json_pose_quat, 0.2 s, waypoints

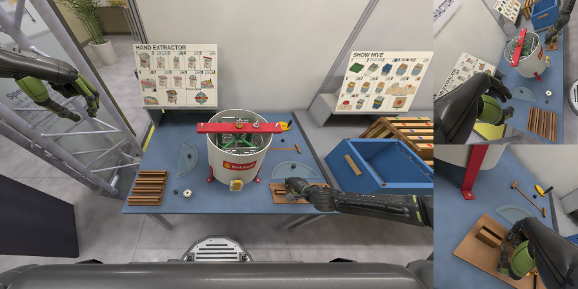R 371 -350 705, 0 -1 -100, 100 0 0, 12, tips 17 28 106, 17 66 108, 6 44 74, -10 40 66, -21 39 60. L 358 298 1194, 0 0 -100, -64 77 1, 15, tips 15 -32 124, 23 -62 125, 6 -62 125, -10 -40 66, -22 -39 60. Base. Camera 98 0 1396, 64 0 -77, 0 -100 0
{"right": {"position": [0.371, -0.350, 0.705], "rotation": [0.003, 0.706, 0.708, -0.006], "gripper": 0.012, "thumb": [0.017, 0.028, 0.106], "index": [0.017, 0.066, 0.108], "middle": [0.006, 0.044, 0.074], "ring": [-0.010, 0.040, 0.066], "little": [-0.021, 0.039, 0.060]}, "left": {"position": [0.358, 0.298, 1.194], "rotation": [0.001, 0.341, -0.940, -0.002], "gripper": 0.015, "thumb": [0.015, -0.032, 0.124], "index": [0.023, -0.062, 0.125], "middle": [0.006, -0.062, 0.125], "ring": [-0.010, -0.040, 0.066], "little": [-0.022, -0.039, 0.060]}, "base": [0.000, 0.000, 0.000]}

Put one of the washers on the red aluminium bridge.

{"right": {"position": [0.371, -0.350, 0.704], "gripper": 0.010, "thumb": [0.017, 0.030, 0.106], "index": [0.018, 0.063, 0.108], "ring": [-0.010, 0.040, 0.065]}, "left": {"position": [0.359, 0.298, 1.194], "middle": [0.006, -0.063, 0.125], "little": [-0.021, -0.038, 0.059]}}
